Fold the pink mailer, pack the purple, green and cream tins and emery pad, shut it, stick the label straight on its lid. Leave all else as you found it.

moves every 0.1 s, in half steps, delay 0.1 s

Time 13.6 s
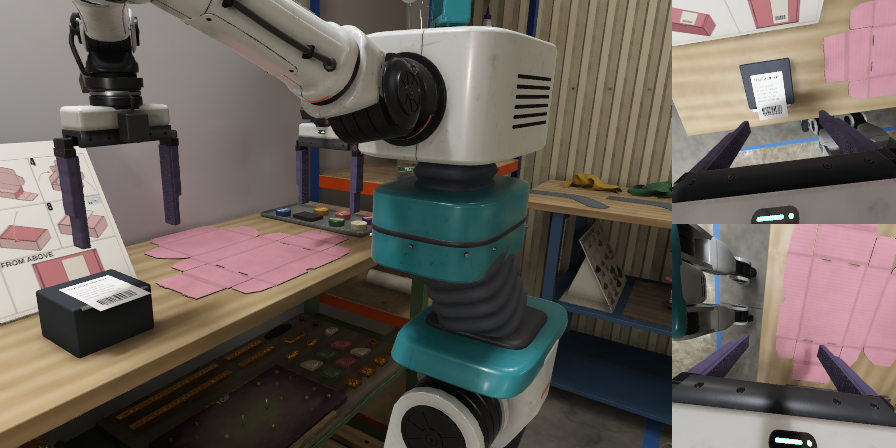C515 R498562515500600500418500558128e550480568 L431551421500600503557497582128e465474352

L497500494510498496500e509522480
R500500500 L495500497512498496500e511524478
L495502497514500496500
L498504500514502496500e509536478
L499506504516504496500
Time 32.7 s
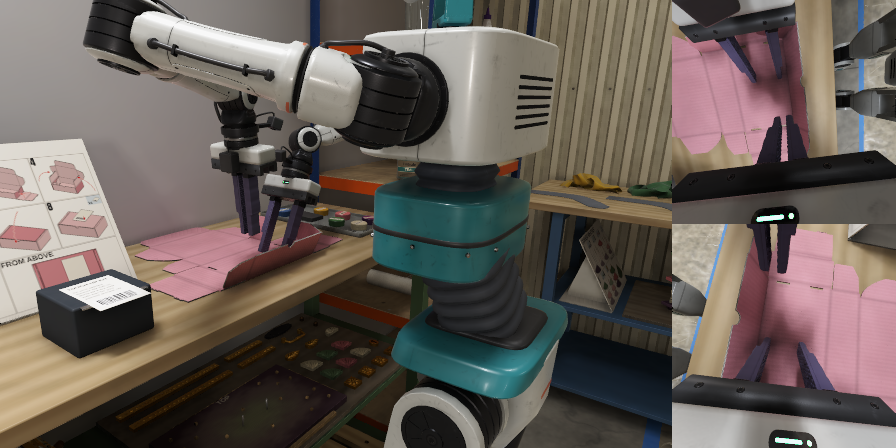C515 R467590514476590465417500556050e548509570 L462570488504600508583501444010e440484413

L523546440488500504500e496506490
L481572458e489534481
L444568462498500498500e487536455
L419544462e493524442
L425522487
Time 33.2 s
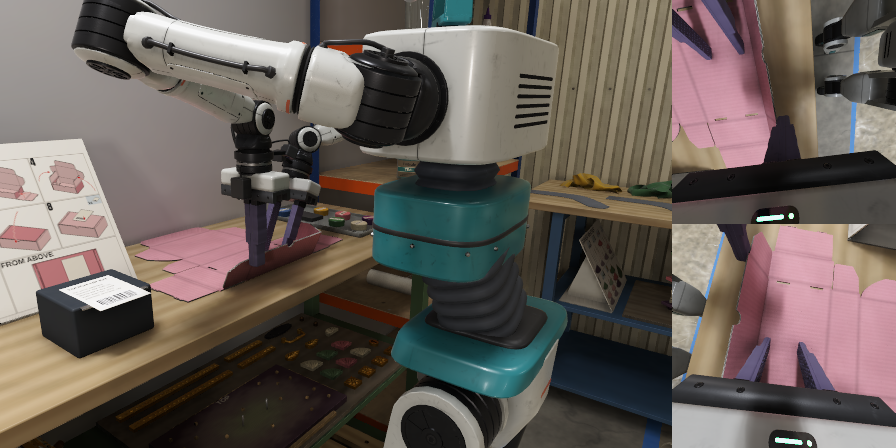C515 R467590514476590465417500556050e548509570 L464582472500600500583500444000e438487407

L442510519
L458506543
L470504553
L485502561
L504500562
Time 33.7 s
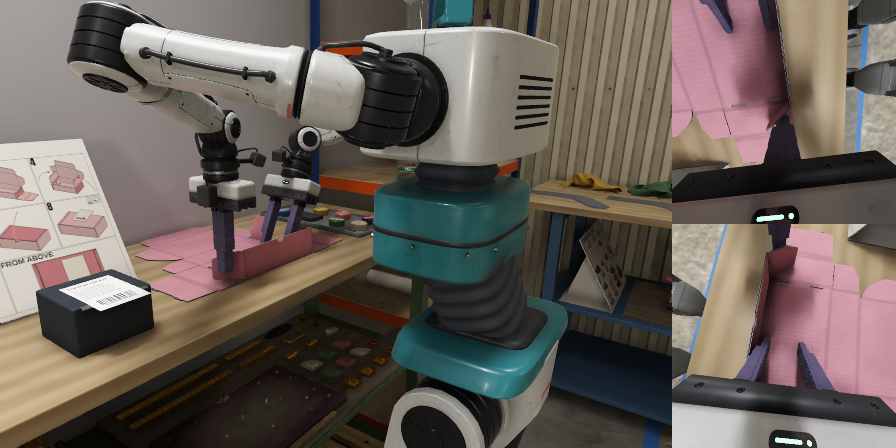C515 R467590514476590465417500556050e548509570 L451585475500600500582500443000e438491408

L523502555e509496555
L536502547
L551502530
L559502513
L539502504
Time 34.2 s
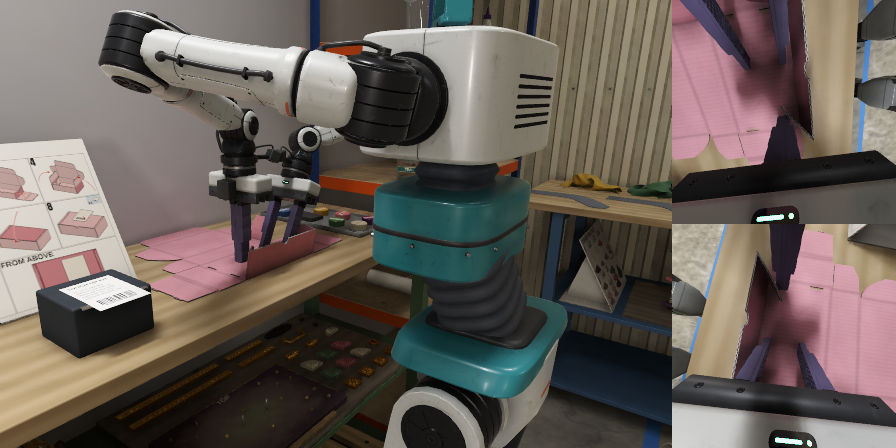C515 R467590514476590465417500556050e548509570 L458585490499600500583500444000e440490422

L504502501500496500500
L459502496500478498500
L424502490500454498500
L429504471500436500500e491496457
L445504456500424500500e492490451
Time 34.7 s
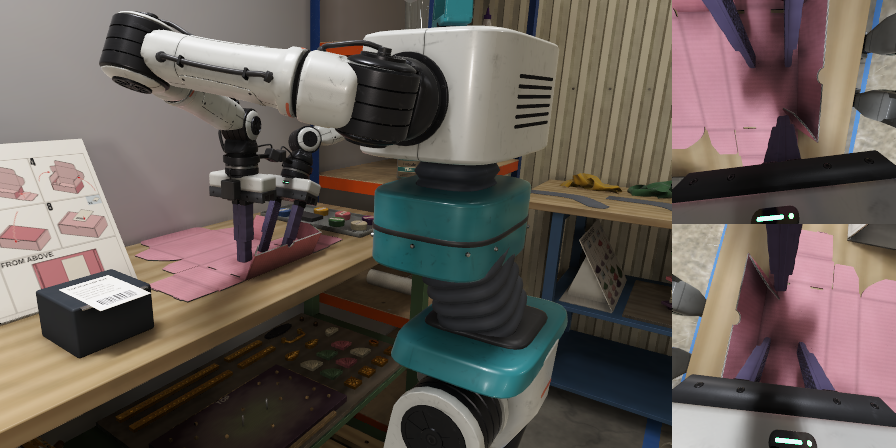C515 R467590514476590465417500556050e548509570 L455584489500600500591500459000e440491420

L442502466500424500500e494496458
L429502483500430500500e497502480
L424504496500434500500e499504492
L425506501500432500500e500504500
L428510507498432500500
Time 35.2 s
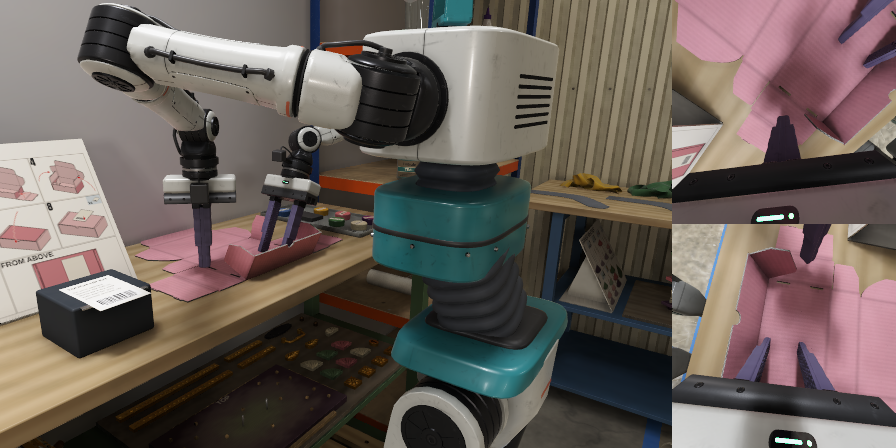C515 R467590514476590465417500556050e548509570 L439585482500600500598500521000e438490412

L431512515500434500500
L432512519500434500500
L434512518500438500500
L459510512500462500500
L486506504500488502500
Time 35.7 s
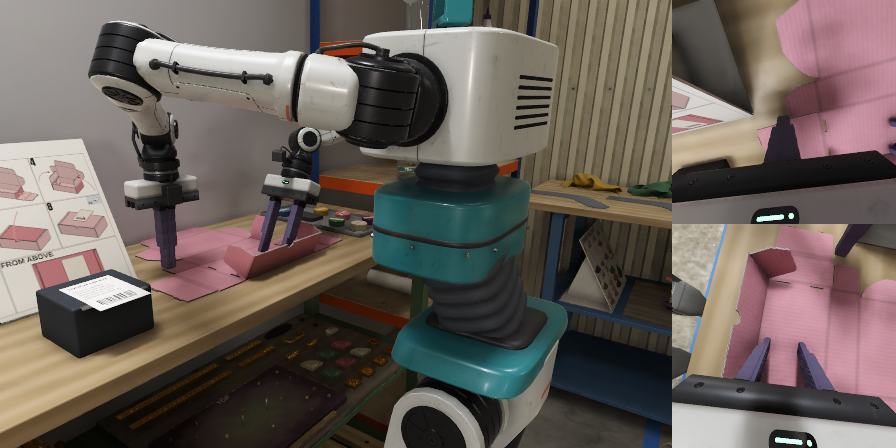C515 R467590514476590465417500556050e548509570 L420587485500600500565500576000e439495418

L498502502
hold
hold
hold
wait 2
L494506501
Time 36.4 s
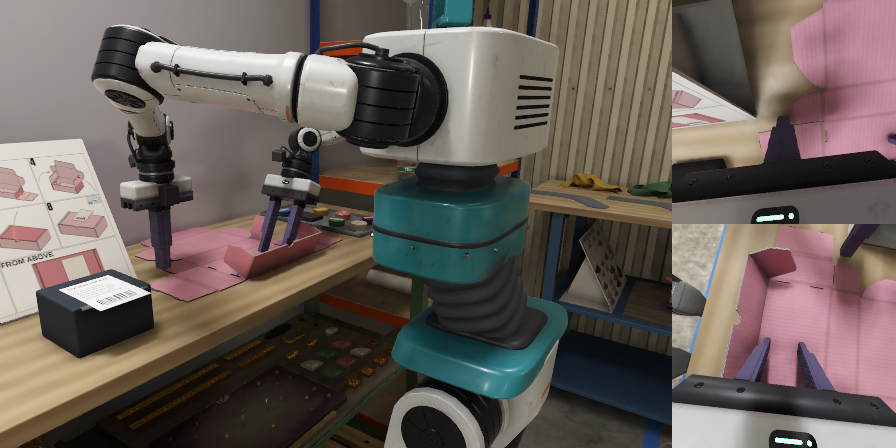C515 R467590514476590465417500556050e548509570 L417587485500600500557500582000e439495418

hold
hold
hold
L496518503
L495532505e502510510
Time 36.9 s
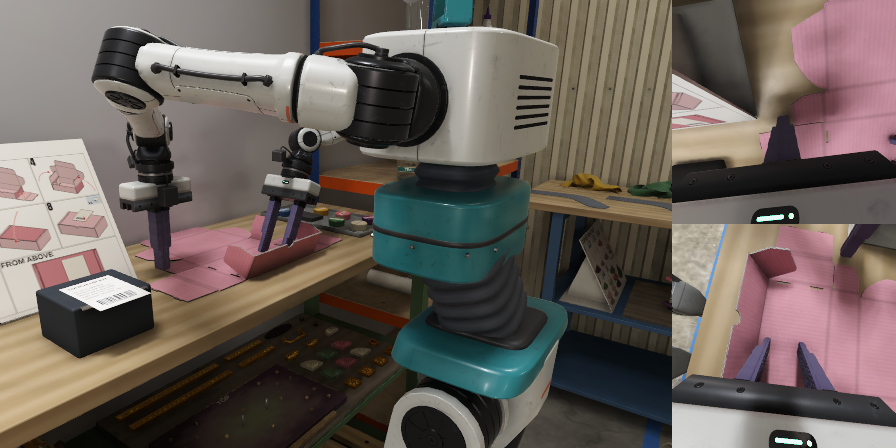C515 R467590514476590465417500556050e548509570 L416588485499600500557500582000e439496418

L500526510
L507510517
hold
L501502508
L501496508
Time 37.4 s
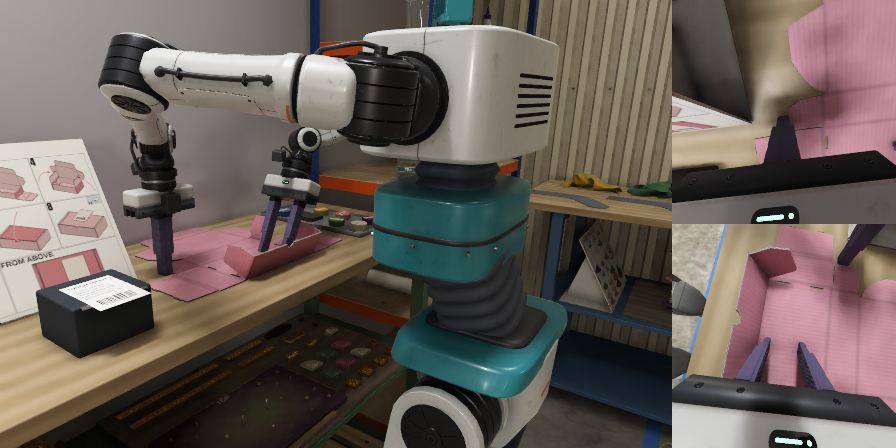C515 R467590514476590465417500556050e548509570 L417592487499600499557501582000e439497421

L501486508
L504476510
L506472513
L509468519
L514464526
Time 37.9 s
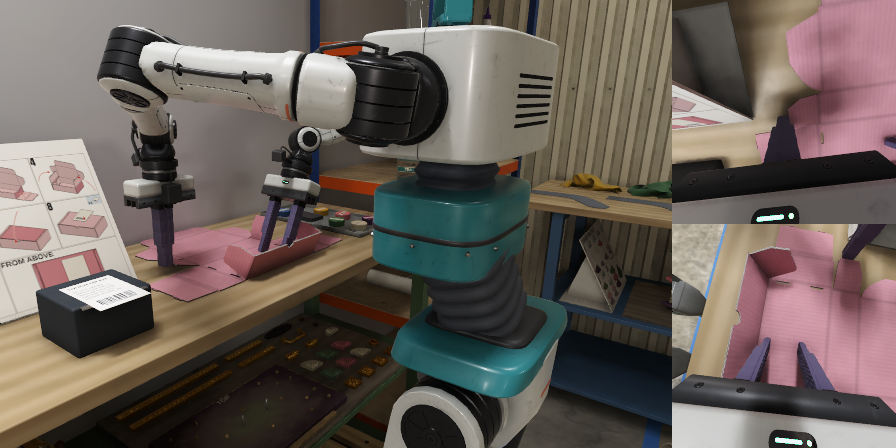C515 R467590514476590465417500556050e548509570 L417586488499600499557502582000e439495421

L519468533
L524476539
L529488546e511490533
L532502550e514494536
L527510546
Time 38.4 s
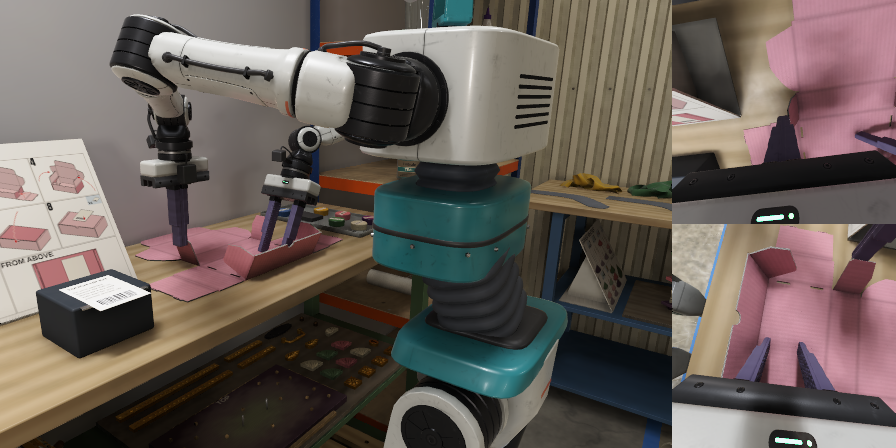C515 R467590514476590465417500556050e548509570 L424579497499600499557501582000e441491426

L525518541
L522530537
L517538532
L512544522
L506542513
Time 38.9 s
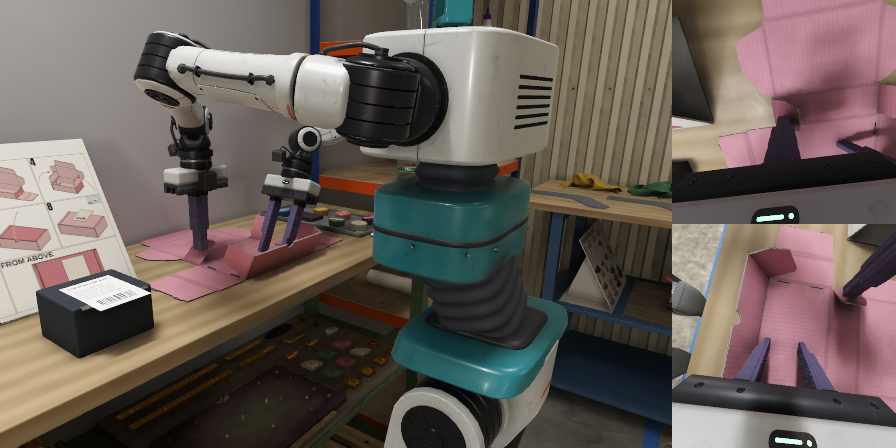C515 R467590514476590465417500556050e548509570 L430585507500600500557501582000e444495436

L501528506
L498506502500504500500
L493464497500526500500
L491428493500550498540e497456482
L493434491500562498540
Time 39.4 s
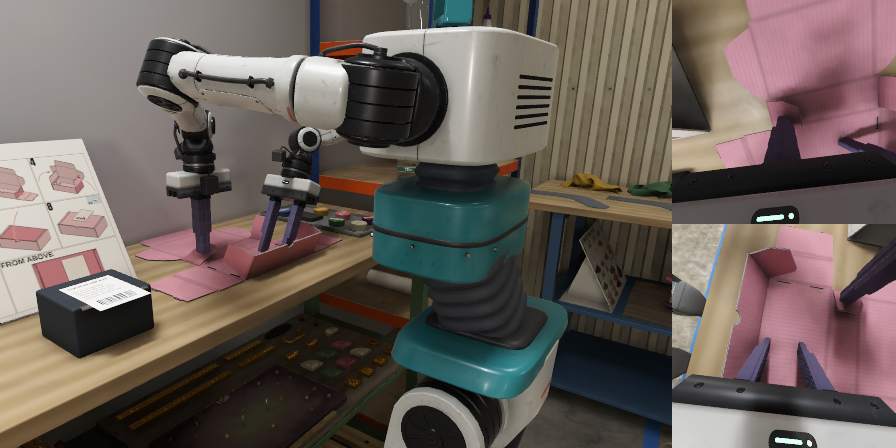C515 R467590514476590465417500556050e548509570 L431584507499600500568500574000e445497437

L494462489500568498540
L492482489500572498540
L492490489499574496540
L492494489497574496540e497502494
L492494489498574498536e497500496
